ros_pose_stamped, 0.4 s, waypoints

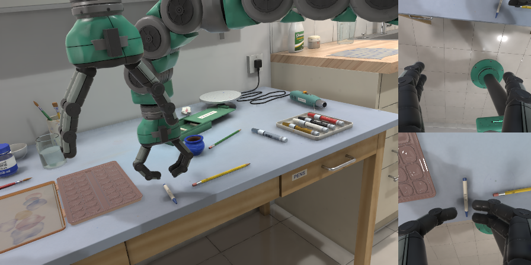R 740 146 50, 0 0 -100, -33 -94 0, 21, tips 0 -20 130, 12 18 131, -12 19 131. L 584 299 248, 0 0 -100, -18 -98 0, 126, tips 0 75 145, 12 -74 147, -12 -74 147. Camera 205 474 384, 72 -59 -36, -66 -74 -10
right_pose: {position: {x: 0.7397, y: 0.1461, z: 0.0500}, orientation: {x: 0.986, y: -0.166, z: 0.002, w: 0.000}}
right_gripper: {position: 0.0212}
right_thumb: {thumb_x: 0.0000, thumb_y: -0.0198, thumb_z: 0.1295}
right_index: {index_x: 0.0115, index_y: 0.0185, index_z: 0.1305}
right_middle: {middle_x: -0.0115, middle_y: 0.0185, middle_z: 0.1311}
left_pose: {position: {x: 0.5837, y: 0.2988, z: 0.2484}, orientation: {x: -0.996, y: 0.089, z: 0.000, w: 0.000}}
left_gripper: {position: 0.1261}
left_thumb: {thumb_x: 0.0000, thumb_y: 0.0751, thumb_z: 0.1454}
left_index: {index_x: 0.0115, index_y: -0.0741, index_z: 0.1465}
left_middle: {middle_x: -0.0115, middle_y: -0.0741, middle_z: 0.1465}

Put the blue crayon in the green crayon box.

right_pose: {position: {x: 0.7367, y: 0.1426, z: -0.0043}, orientation: {x: 0.987, y: -0.162, z: 0.001, w: 0.000}}
right_gripper: {position: 0.0208}
right_thumb: {thumb_x: 0.0000, thumb_y: -0.0197, thumb_z: 0.1295}
right_index: {index_x: 0.0115, index_y: 0.0181, index_z: 0.1307}
right_middle: {middle_x: -0.0115, middle_y: 0.0187, middle_z: 0.1310}
left_pose: {position: {x: 0.5837, y: 0.2989, z: 0.2484}, orientation: {x: -0.996, y: 0.089, z: 0.000, w: 0.000}}
